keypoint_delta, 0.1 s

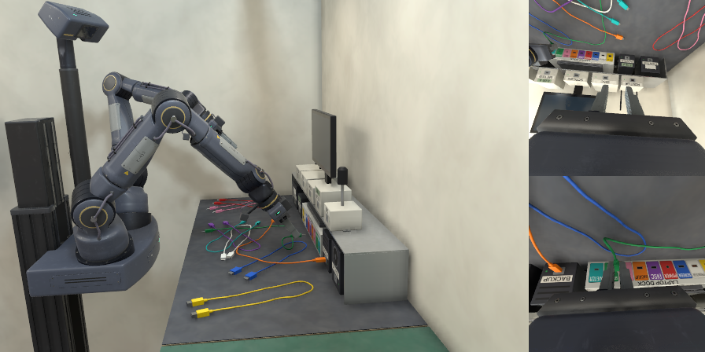R 77 466 1275, 58 81 10, -17 0 99, 9. L -120 229 1546, 70 71 5, -8 0 100, 30. Base. Camera 521, -1 22 98, 100 4 0

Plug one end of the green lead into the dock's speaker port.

R514516499499501494506501477 L500500500
